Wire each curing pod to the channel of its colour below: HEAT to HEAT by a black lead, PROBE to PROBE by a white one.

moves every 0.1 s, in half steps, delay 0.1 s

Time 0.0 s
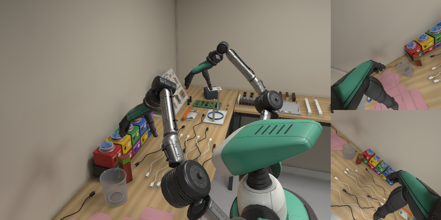C525 R538611548500600499403500525096t515488623i521606624m504606625r487607622l472604602e615622521 L474618456500600501597500476096t515512623i521394624m504394625r487393622l472396602e511608374

hold
R501494498 L503494499
R503484499e497496510 L503482499e490502506
R505470498e499486515 L505468498e486498511
R505458498501500503500e503470513 L505456498501500503500e490484511
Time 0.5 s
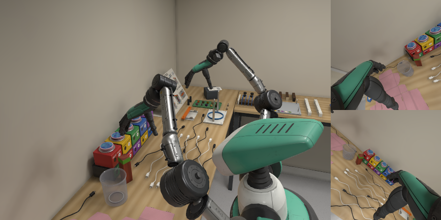C525 R538609548500600499403500524096t515488623i521606624m504606625r487607622l472604602e615622522 L474615455500600501597500476096t515512623i521394624m504394625r487393622l472396602e510608375

R505450498e500458504 L504450500e497480514
R503446499e497450501 L503448499e504476518
R500454500e499454502 L498456499e504474513
R497462501e504458502 L497460501e504472509
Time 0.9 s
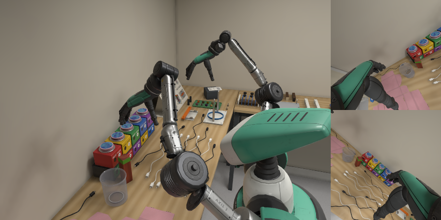C525 R539598548499600500403499525096t515488623i521606624m504606625r487607622l472604602e615613523 L475604455499600501597502476096t515512623i521394624m504394625r487393622l472396602e510604378

R497462501e504458502 L499460502e504470509
R500460500e502456501 L500460500e504470509
R500458500e502456501 L500460500e504470509
R500460500e502456501 L500460500e505470507
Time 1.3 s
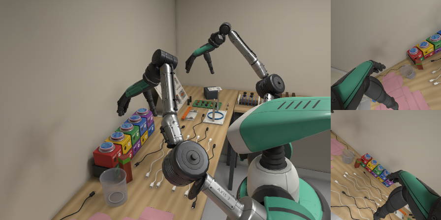C525 R539589548499600500403499524096t515488623i521606624m504606625r487607622l472604602e616604523 L475596455499600501597501476096t515512623i521394624m504394625r487393622l472396602e511597380

R498460499e503456499 L498460499e506470510
R498460499500500500500e500458500 L498462499e504472509
R497462501e500458500 L497464501e504472509
R497466501e502460501 L497466501e503474508
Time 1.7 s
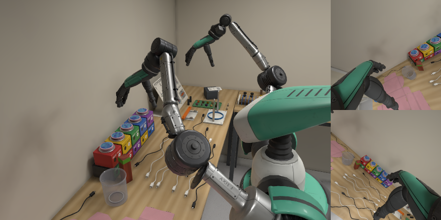C525 R539581548499600500403499524096t515488623i521606624m504606625r487607622l472604602e616594523 L475587455499600501597501476096t515512623i521394624m504394625r487393622l472396602e512591382

R498464499e501462503 L497466501501500498500e503476511
R498468499e500466504 L498468499e501480512
R497480501498500499500e503474508 L498480499e495488509
Re501490507 L497494501e494502508
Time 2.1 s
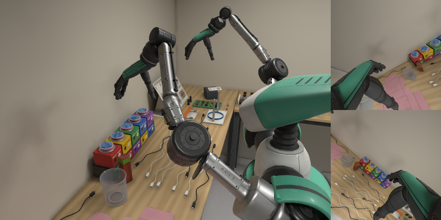C525 R538574548499600500403500524096t515488623i521606624m504606625r487607622l472604602e616586523 L474580455500600501597500476096t515512623i521394624m504394625r487393622l472396602e513586384

hold
hold
hold
hold
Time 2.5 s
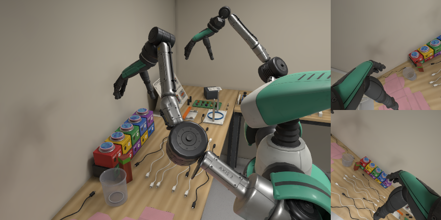C525 R538574548500600499403500524096t515488623i521606624m504606625r487607622l472604602e617585524 L474580456500600501597500476096t515512623i521394624m504394625r487393622l472396602e512586385

hold
Li499500500m500507500r500502500
Li497500500m500533494r500520501l501508504
Li495500500m501555473r501552487l503537506
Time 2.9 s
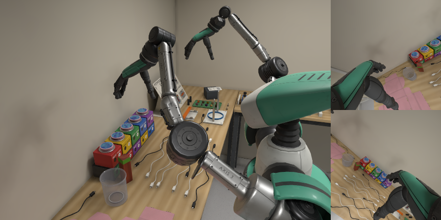C525 R538574548500600499403500524096t515488623i521606624m504606625r487607622l472604602e616585524 L474580456500600501597501476096t515512623i521394624m504398625r488395622l472396602e512586385

Li495500500m502551457r502562457l507561486
Lm502528461r502542447l506553460
Lr502514461l505527456
Lm500503492r501501487l501504474
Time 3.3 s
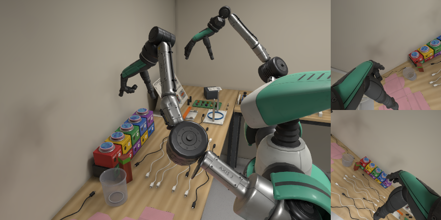C525 R538574548500600499403500524096t515488623i521606624m504606625r487607622l472604602e616585524 L474580456500600501597501476072t515512623i515395624m506456582r489460576l479461579e512586385

R500498500 Lm500500494r500500498l500500491
Lr500500498
Ll500500498
Lr500500498l500500498
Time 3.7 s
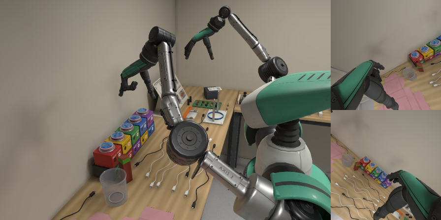C525 R538573548500600499403500524096t515488623i521606624m504606625r487607622l472604602e616585524 L474580456500600501597501476072t515512623i515395624m506456575r490460568l479462563e512586385

Lr500500498
Ll500500498
Ri499500500m500493500r500499500
Ri497500500m500467494r500480501l501492504
Ri495500500m501445473r501448487l503463506
Ri495500500m502449457r502437457l507439486
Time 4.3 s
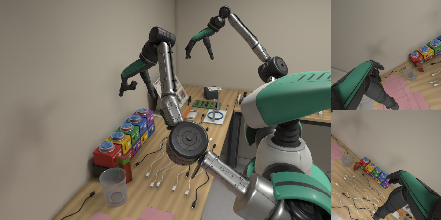C525 R538573548500600499403500524092t515488623i519606624m504584623r487594623l472599605e616585524 L474580456500600501597501476072t515512623i515395624m506456574r490460566l478461560e512586385

Rm502472461r502458447l506447460
Rm501491478r502486461l505473456
Rm500497492r501499487l501496474
Rm500500494r500500498l500500491
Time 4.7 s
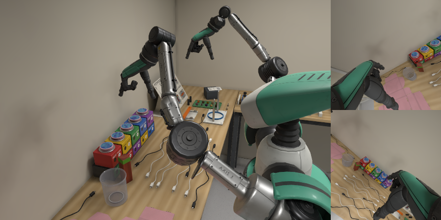C525 R538573548500600499403500524072t515488623i515605624m506543579r490540570l479538567e616585524 L474580456500600501597501476072t515512623i515395624m506456574r490460566l478461560e512586385

Rr500500498
Rr500501497l500500498
Rr500500498l500500498
Rr500500498
R501496498t500505502i500490502r500500499l500500498 L500496500t500495502i500511502
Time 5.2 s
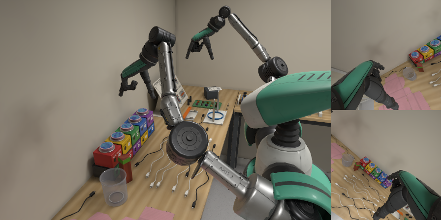C525 R538573548500600499403500524072t515488623i515605624m506544574r490540567l479539562e616585524 L474580456500600501597501476072t515512623i515395624m506456574r490460566l478461560e512586385

R501492498t500511502 L500494500t500489502i500517500
Rt500511501i500491501 L501494498t500489501i500516496
R500496500t500505500i500495500 L501496498t500489500i500512490
Rt500503500i500496500 Lt500491496i501511484
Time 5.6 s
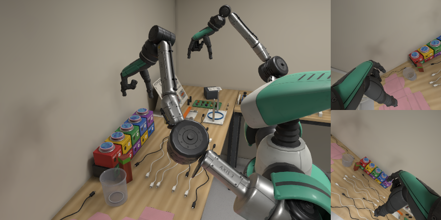C525 R538572548500600499403500524057t515497625i515595626m506544574r490540566l478539560e616584523 L474579456500600501597501476054t515503625i515411624m506456574r490460566l478461560e513585385

Ri499500500 Lt500490489i501510487
Rt500510501i500491501m500500499r500500499l501501499 Lt500488483i501510493
Rt500501500i500499500m501500500r499500500 Lt500490486i501509499
Rt500505500i501494500r500500499l500500499 Lt501489492i501505500
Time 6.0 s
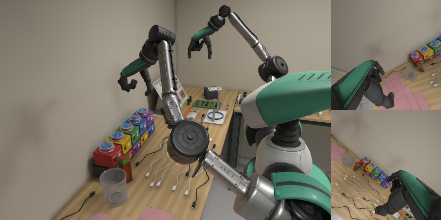C525 R538572548500600499403500524051t515502625i515591626m506544574r490540566l479539560e616584523 L474579456500600501597501476033t516489615i516425608m506456574r490460566l478461560e513585385

Rt500517499i501483499m500500498r500500498l500500498 Lt501490497i500504500
Rt500501500i500498500m499500500r501500500l500499500 Lt500497499i501505498l500500499
Rt500494499i500508499r500500501l500500501 L498500499t500503500i500501500
L488502496504498500500t500499500
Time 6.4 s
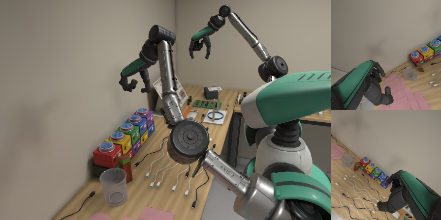C525 R538572548500600499403500524033t515513625i516578626m506544573r490540564l479539558e616584523 L474579456500600501597501476018t516477607i517432608m506456574r490460566l478461560e513585385

L474506489510496498500l501500500e484506478
Ri500502500 L458510481517492497500t501495500e474514467
L442516473524490497500t501494498i501507497m500500499r500500499l501500499e465526458
L431522465530486495500t501498500i500500499m500501500r500500501l500499500e462538447
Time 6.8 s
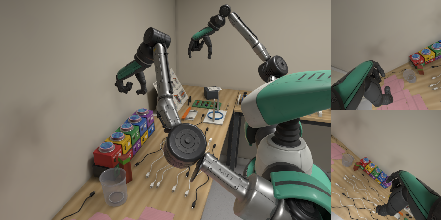C525 R538572548500600499403500524050t515502624i515591625m506544574r490540566l478539560e616584524 L469580454500600508598501479018t517476607i517432608m506456574r490460566l479461559e510587381

L422528456532484494500i500499500r500500501e461548440
L415534446536480496500m500500501r500500501l500500501e461558426
L413544433540476496500e462566411
L412550422540474496500e471574402
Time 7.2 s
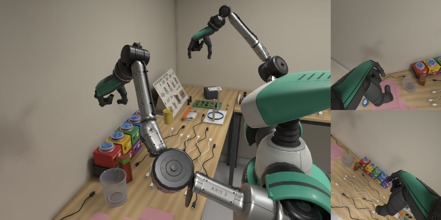C525 R538572548500600499403500524050t515502624i515591625m506544574r490540566l478539560e616584523 L453586446501595531600502491015t518474607i517432607m506457574r490460567l479461559e502597368

Re500498500 L416556410542474497500e480578398
L425562401542472497500e494584394
L438566397539470498500e509576386
L453568393537472498500e522570386
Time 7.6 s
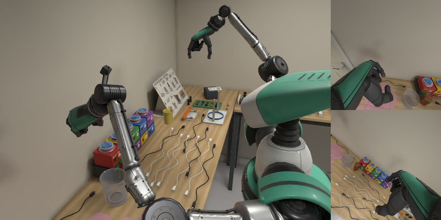C525 R538572548500600499403500524050t515502624i515591625m506544574r490540566l478539560e616584524 L434598428494581559599499512015t518474607i517432607m506457574r490460567l479461560e498614346

L467572393532474498500e537570388
L483564397530474499500e548554392
L499562405527478500500e560544396
L514558415523482498500e564530405
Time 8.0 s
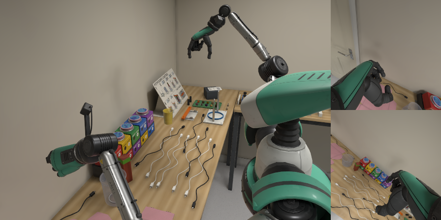C525 R538572548500600499403500524050t515502624i515591625m506544574r490540566l478539560e616584523 L426612405480564574595494531015t518474607i517432607m506457574r490460567l479461560e505628322

L524552427519486498500e569518414
L531550439514488498500e567506426
L535542453512492499500
L537538463510494498500
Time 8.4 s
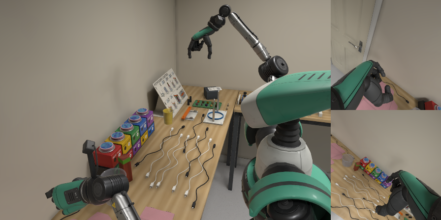C525 R538572548500600499403500524050t515502624i515591625m506544574r490540566l478539560e616584523 L431623389470552580590488541015t518474607i517432607m506457574r490460567l479461560e520632303

L536532473508496497500
L532524481506498496500
L525520486505500496500
L518514491504500497500
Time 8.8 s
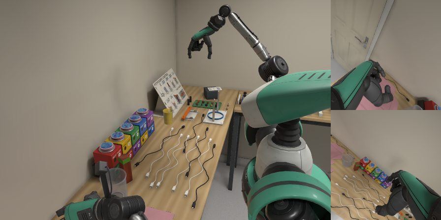C525 R538572548500600499403500524050t515502624i515591625m506544574r490540566l478539560e616584524 L438630383468547582589484543015t518474607i517432607m506457574r490460567l479461560e531630294

L511506497
hold
hold
L499500502
